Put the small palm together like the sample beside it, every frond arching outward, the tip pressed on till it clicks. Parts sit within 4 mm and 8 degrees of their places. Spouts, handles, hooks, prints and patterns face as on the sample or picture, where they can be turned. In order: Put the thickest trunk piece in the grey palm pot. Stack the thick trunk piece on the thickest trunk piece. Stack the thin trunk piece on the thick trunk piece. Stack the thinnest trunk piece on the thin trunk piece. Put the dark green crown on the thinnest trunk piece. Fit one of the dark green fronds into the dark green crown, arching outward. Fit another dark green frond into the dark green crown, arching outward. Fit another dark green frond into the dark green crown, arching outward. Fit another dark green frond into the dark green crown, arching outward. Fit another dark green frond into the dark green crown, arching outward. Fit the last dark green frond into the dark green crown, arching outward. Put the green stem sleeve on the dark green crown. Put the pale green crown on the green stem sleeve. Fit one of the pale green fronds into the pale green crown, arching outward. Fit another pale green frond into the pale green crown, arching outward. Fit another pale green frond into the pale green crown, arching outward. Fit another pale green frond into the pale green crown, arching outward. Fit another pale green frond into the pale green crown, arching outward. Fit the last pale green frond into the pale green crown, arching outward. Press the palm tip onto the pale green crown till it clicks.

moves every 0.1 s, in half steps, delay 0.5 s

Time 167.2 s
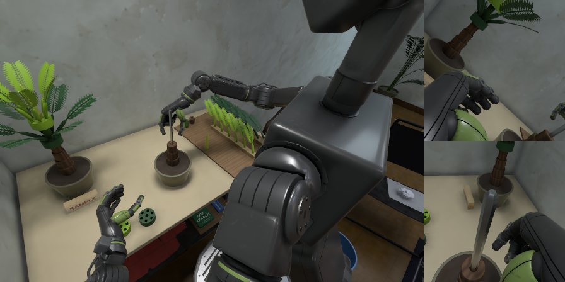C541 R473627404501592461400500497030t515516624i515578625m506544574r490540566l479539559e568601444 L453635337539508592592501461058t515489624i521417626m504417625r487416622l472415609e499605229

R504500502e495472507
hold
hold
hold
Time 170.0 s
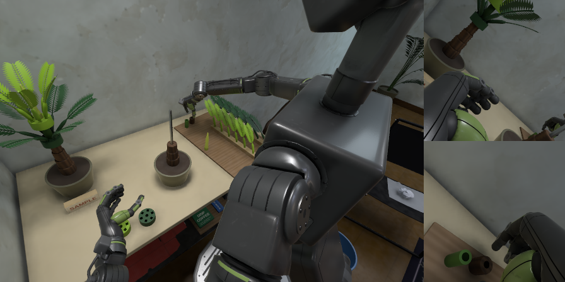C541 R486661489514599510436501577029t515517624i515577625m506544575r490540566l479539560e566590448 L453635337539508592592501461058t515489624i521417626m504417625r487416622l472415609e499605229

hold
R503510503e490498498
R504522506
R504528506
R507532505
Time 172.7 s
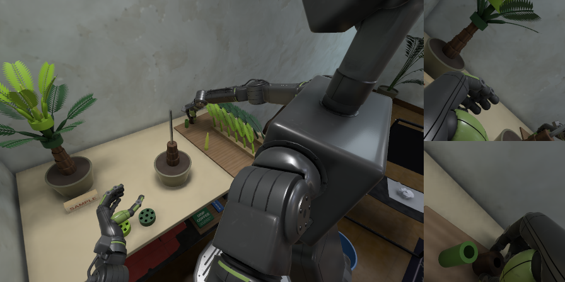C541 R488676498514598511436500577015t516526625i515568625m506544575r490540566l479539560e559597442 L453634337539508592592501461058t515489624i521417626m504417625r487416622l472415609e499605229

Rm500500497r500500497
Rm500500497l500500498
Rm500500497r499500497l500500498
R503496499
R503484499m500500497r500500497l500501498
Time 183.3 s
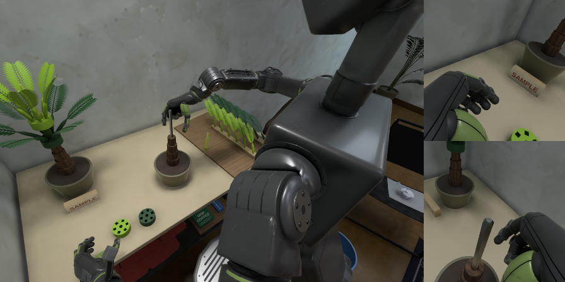C541 R476618403485592465407500538047t515504624i515589625m507543574r490541563l479539556e571587451 L435664314497557582600500504058t515489624i521417626m504417625r487416622l472415609e509606226

R460502411495496502500e429500458
R460542415489494504500l501499500e448528460
R468572427487492505500e468552464
R477586438484490506500
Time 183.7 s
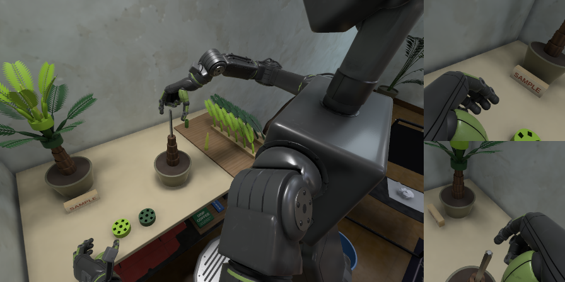C541 R474600399485592465407500538047t515504624i515589625m507543574r490541565l478540559e564579450 L435664313496557582600500505058t515489624i521417626m504417625r487416622l472415609e509606226

R483596449484488506500
R487604455484488506500
R493608462482490505500
R495610467482490505500e520568474
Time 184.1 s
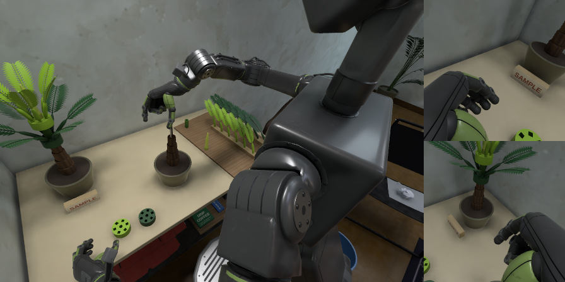C541 R465600379486591461406500535047t515504624i515589625m507543574r490540566l478539559e548579442 L435665313496557582600500505058t515489624i521417626m504417625r487416622l472415609e509606226

R499614473485490504500e520560474
R501612477485492504500e518554473
R504612480489494504500
R506606481495498502500
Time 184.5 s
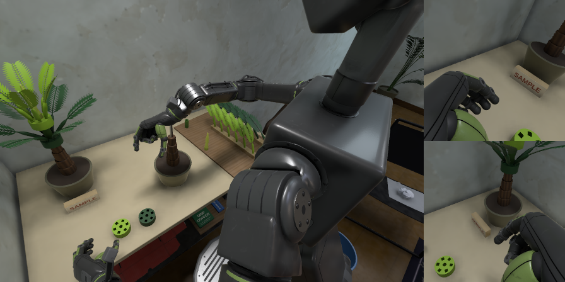C541 R460620367486585450404500527047t515504624i515589625m507543574r490540566l479539559e547594435 L435664313496557582600500505058t515489624i521417626m504417625r487416622l472415609e509606226

R507592483
R507576488
R506552492
R504532495
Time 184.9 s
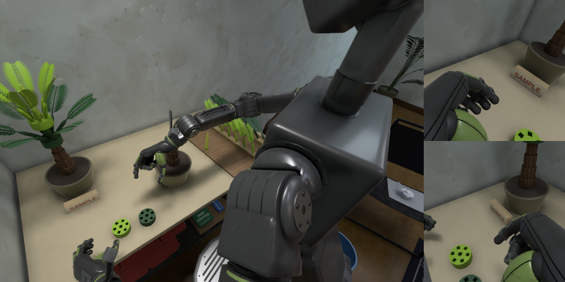C541 R459645359488578439402501520047t515504624i515589625m507543574r490540566l479539559e551608429 L435665313496557582600500505058t515489624i521417626m504417625r487416622l472415609e509606226

R503514499
R502504501
hold
hold
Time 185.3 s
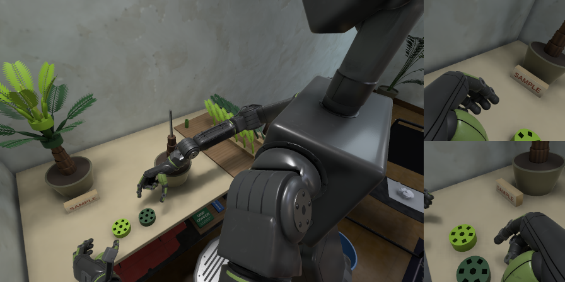C541 R460666355489577437402501518047t515504624i515589625m507543574r490540566l479539559e554617422 L435664313496557582600500505058t515489624i521417626m504417625r487416622l472415609e509606226

hold
hold
R502496501
hold
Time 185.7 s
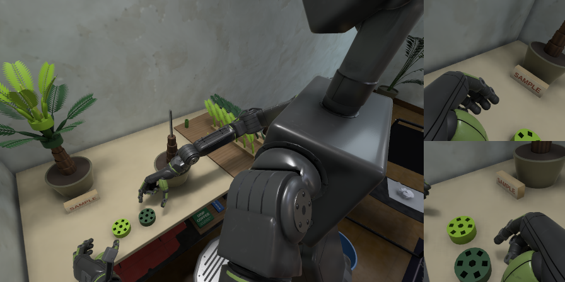C541 R460671355489577437402501519047t515504624i515589625m507543574r490540566l479539559e554619420 L435664313496557582600500505058t515489624i521417626m504417625r487416622l472415609e509606226

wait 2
R498504495
R493512486499498502500
R492520479
R494522480
R496524479
R496522479
R499518482
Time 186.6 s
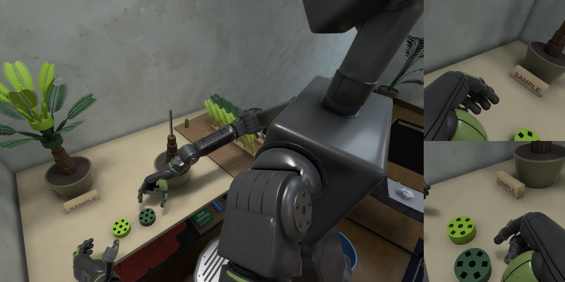C541 R460671354488577437402501519047t515504624i515589625m507543574r490540566l479539559e553619419 L435664313496557582600500505058t515489624i521417626m504417625r487416622l472415609e509606226

R499514487
R501508494
hold
hold
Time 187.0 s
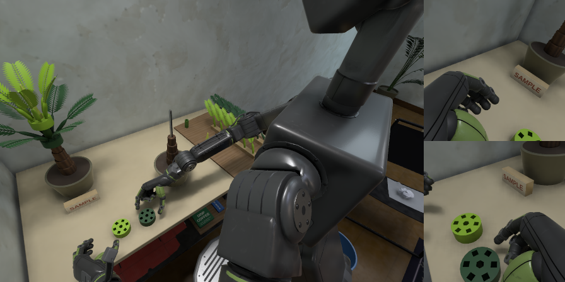C541 R458676350489576436402500518047t515504624i515589625m507543574r490540566l479539559e551621414 L435665313496557582600500505058t515489624i521417626m504417625r487416622l472415609e509606226

Rt500507501i500495500
hold
Rt500506500i500495500
Rt500503500i500495500
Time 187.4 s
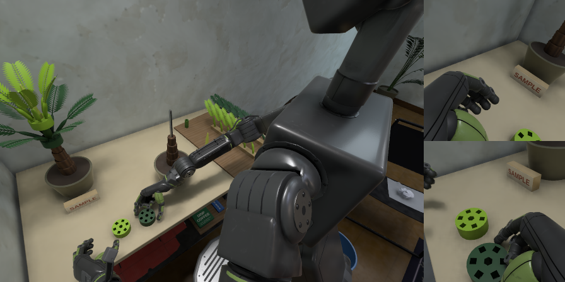C541 R457680347489576437402500518047t515504624i515589625m507543574r490540566l479539559e550622410 L435665313496557582600500505058t515489624i521417626m504417625r487416622l472415609e509606226

Rt500503500i500495500
Rt500503500i500499500
Rt500504500i500496500r500500499
Rt500510499i501491499m500500497r500500497l500501498
Rt501514499i502485499l501500497
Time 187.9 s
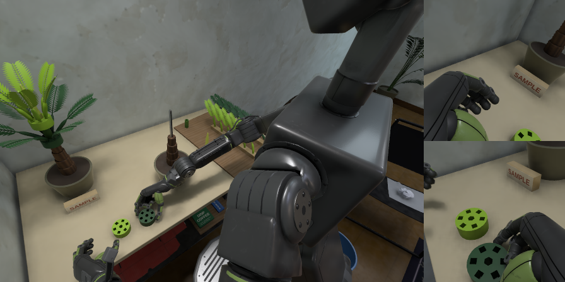C541 R457680347489576437402500518039t515510625i515585625m507543574r490540566l479539559e550622410 L435664313496557582600500505058t515489624i521417626m504417625r487416622l472415609e509606226

Ri501486499m500500497r500500497
Rt501515498i501484498m500500497r500500497l501500497
Ri501485498m500500497
Rm500500497r500500497l500500498
R502496501m500500497r500500497l500500498
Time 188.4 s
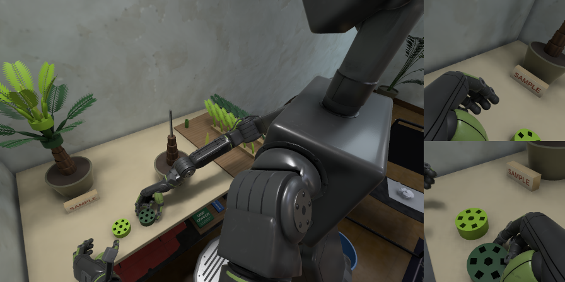C541 R457680347489576437402500518035t515512624i515582625m507543572r490540565l479539558e550622410 L435664313496557582600500505058t515489624i521417626m504417625r487416622l472415609e509606226

R502484501
R502470501m500500497r499501497l500501498
R502456501e499490517
R503446503500502500500e498486519
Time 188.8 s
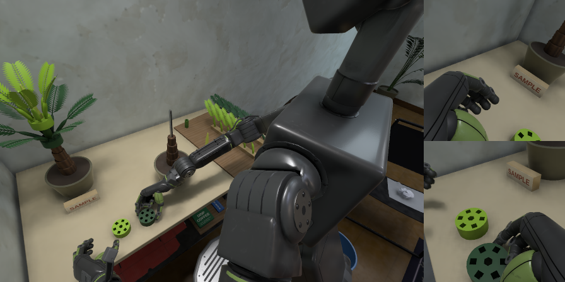C541 R457680347489577437402500518035t515512624i515581625m507543569r491540561l480539555e550622410 L435664313496557582600500505058t515489624i521417626m504417625r487416622l472415609e509606226

R502426505500504500500m500501498r500501499l500501499
R502408510500506500500
R504396515500508500500
R505390519500510500500m500501499r500501499l500501499
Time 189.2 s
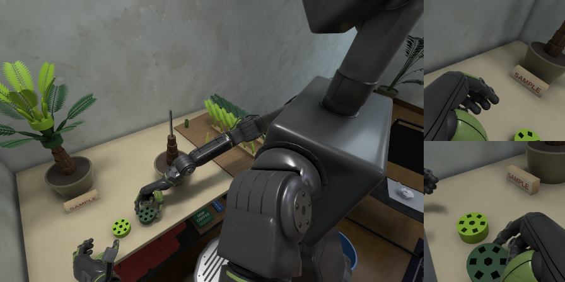C541 R457676347489576437402500518035t515512624i515581625m507543565r490540558l479540553e550622411 L435665313496557582600500505058t515489624i521417626m504417625r487416622l472415609e509606226

R503386523500512500500e492470529
R506388527500512500500e487466529
R506390531500512500500r499502499e487462529
R508394536500512500500e487460529
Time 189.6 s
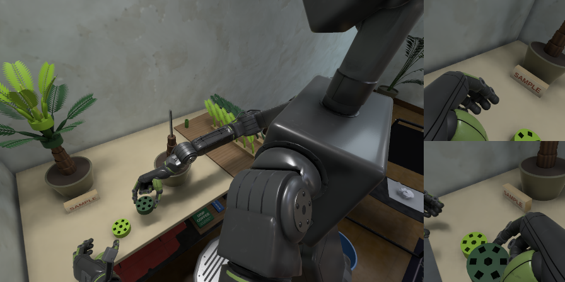C541 R457659349486577437402500522035t515512624i515581625m507544563r490541557l478541552e551619416 L435665313496557582600500505058t515489624i521417626m504417625r487416622l472415609e509606226

R510394542500512500500e489456530
R512396547500512500500e493454532
R514400554500512500500e496452533
R518406560500512500500e504452537
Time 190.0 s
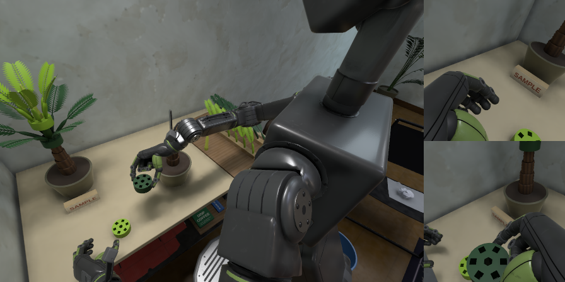C541 R457635354480577439405500531035t515512624i515581625m507545562r490542556l478542551e550613423 L435665313496557582600500505058t515489624i521417626m504417625r487416622l472415609e509606226

R523412569500512500500e512454538
R525420578500512500500e522456540
R528432586500512500500e534462543
R534444593500512500500e546466544
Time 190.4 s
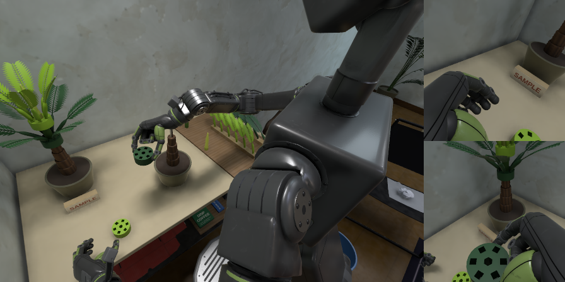C541 R459612364474576441408500540035t515512624i515581625m507545562r489543556l478542551e548604430 L435664313496557582600500505058t515489624i521417626m504417625r487416622l472415609e509606226

R537462595500512500500
R539476596500510500500
R537492586500508500500
R533500569t502515498
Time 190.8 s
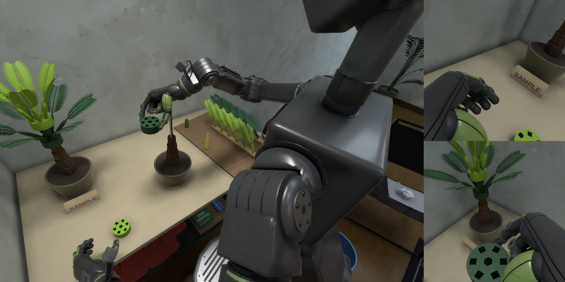C541 R463593380468576444413500549035t515512624i515581625m507545562r489543556l478542551e551594438 L435664313496557582600500505058t515489624i521417626m504417625r487416622l472415609e509606226

R525504548500502500500
R517504531
R509504515
hold
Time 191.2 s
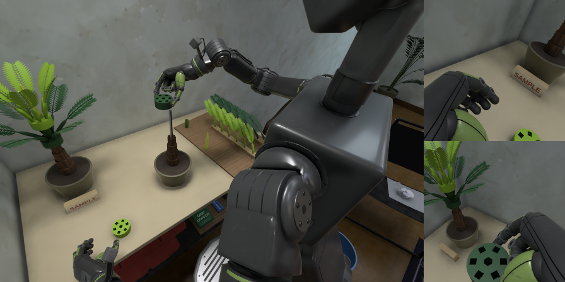C541 R471586401464577447417500556035t515512624i515581625m507545562r489543556l478542551e564589447 L435664313496557582600500505058t515489624i521417626m504417625r487416622l472415609e509606226

hold
R502498486
R500498470
R499498456498502499500
